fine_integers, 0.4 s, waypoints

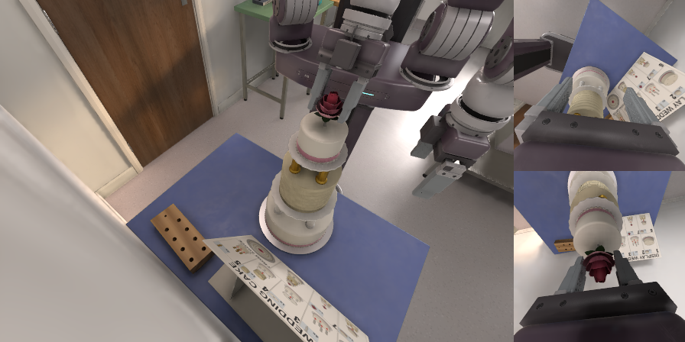R 381 20 480, 34 -5 -94, 18 98 1, 51. L 367 225 398, 1 -1 -100, 99 14 1, 94. Base. Camera 760 67 765, -53 -28 -80, -47 88 0
38084,2014,48040,2524,27816,-326,5148,36699,22453,39771,20495,23599,69,9367,0,0,0

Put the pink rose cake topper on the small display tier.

38029,1989,46101,2481,27785,-488,4894,36750,22404,39742,20630,23525,15,9340,53,11,5
